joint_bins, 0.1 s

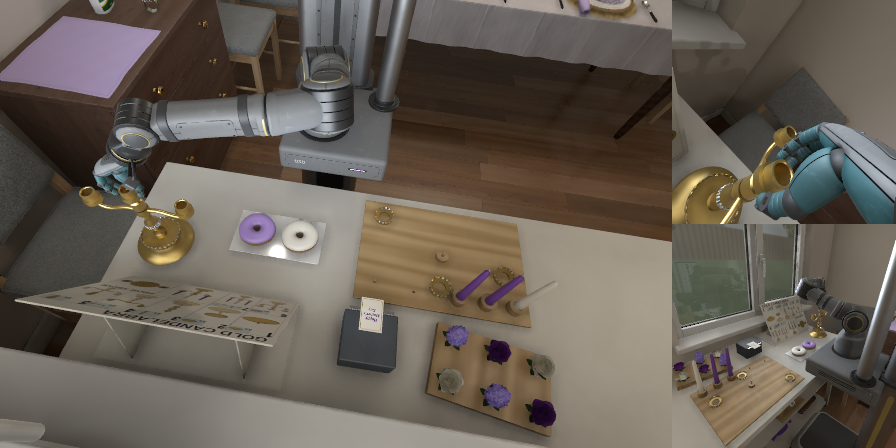R joints -18 67 -88 96 57 51 16, 416 -355 1004, 0 1 -100, 2 -100 -1, 40, tips 14 13 105, 18 66 105, 3 65 105. Torso joints 576. Base. Camera 775 109 1597, -52 -3 -86, -15 99 5

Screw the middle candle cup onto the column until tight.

138 104 144 134 143 118 67 125 128 128 128 128 128 128 128 128 128 129 128 128 128
